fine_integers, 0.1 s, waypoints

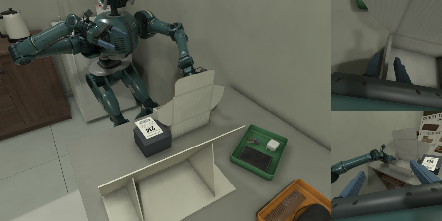R 375 -233 334, 84 46 -29, 44 -89 -13, 110. L 717 -54 70, 65 -20 -74, -28 -96 1, 36. Base. Camera 1168 -772 681, -54 57 -62, 73 69 0
37458,-23263,33409,-22257,-4156,-15945,11000,71740,-5403,7049,27978,-3981,10899,3585,0,0,0

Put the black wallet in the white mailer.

37453,-23260,33430,-22253,-4156,-15947,11000,70308,-4402,11176,28001,-3913,10995,3585,0,0,0
